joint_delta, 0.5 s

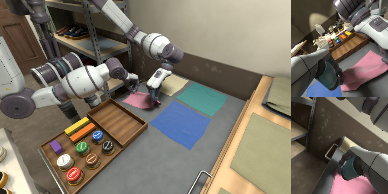R joints 14 13 -52 110 27 -70 -24, 340 183 38, 0 -1 -100, 21 98 -1, 0, tips 23 66 148, 30 81 153, 6 65 152. L joints 31 35 -36 97 76 -81 -70, 534 138 94, 2 -1 -100, 20 98 0, 0, tips 21 -41 152, 30 -59 154, 7 -55 152. Torso joints 562. Base. Camera 804 -412 606, -39 66 -64, 87 50 -2

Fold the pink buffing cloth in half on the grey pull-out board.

R503498502507505488505500t500505497i500494498m500499499 L502502501504502497504500t502485495i499510496m500500499 B500500500
